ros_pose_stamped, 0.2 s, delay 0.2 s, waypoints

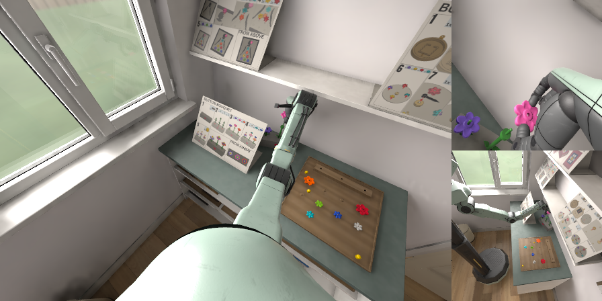R 830 -335 1046, 18 -5 -98, 95 -26 19, 22, tips 23 28 128, 23 84 130, 8 54 76, -13 51 68. Base. Camera 107 -1 1618, 64 0 -77, 0 -100 0
pose: {position: {x: 0.8304, y: -0.3353, z: 1.0458}, orientation: {x: 0.792, y: 0.604, z: 0.057, w: 0.074}}
gripper: {position: 0.0221}
thumb: {thumb_x: 0.0228, thumb_y: 0.0277, thumb_z: 0.1285}
index: {index_x: 0.0225, index_y: 0.0843, index_z: 0.1300}
middle: {middle_x: 0.0082, middle_y: 0.0536, middle_z: 0.0763}
ring: {ring_x: -0.0134, ring_y: 0.0507, ring_z: 0.0675}
base: {forward: 0.0000, left: 0.0000, turn_left: 0.000}

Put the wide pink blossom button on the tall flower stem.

pose: {position: {x: 0.8299, y: -0.3352, z: 1.0316}, orientation: {x: 0.792, y: 0.604, z: 0.058, w: 0.074}}
gripper: {position: 0.0069}
thumb: {thumb_x: 0.0231, thumb_y: 0.0337, thumb_z: 0.1266}
index: {index_x: 0.0235, index_y: 0.0775, index_z: 0.1281}
middle: {middle_x: 0.0082, middle_y: 0.0526, middle_z: 0.0769}
ring: {ring_x: -0.0134, ring_y: 0.0507, ring_z: 0.0674}
base: {forward: 0.0005, left: 0.0000, turn_left: 0.000}
